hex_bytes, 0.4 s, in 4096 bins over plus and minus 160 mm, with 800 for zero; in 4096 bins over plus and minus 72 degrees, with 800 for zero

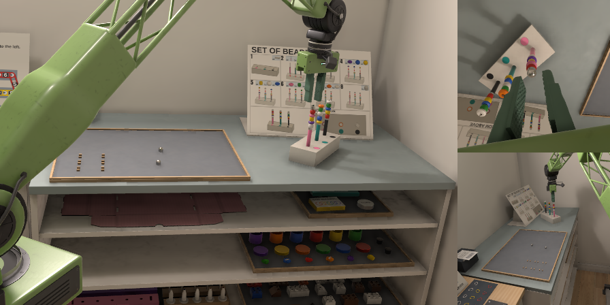R 265 402 1519, 0 100 0, -86 0 -51, 24. Base. Camera 579, 3 35 94, 100 -8 0

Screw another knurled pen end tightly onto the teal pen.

68BAEC77E7FC7FF740C40800800800
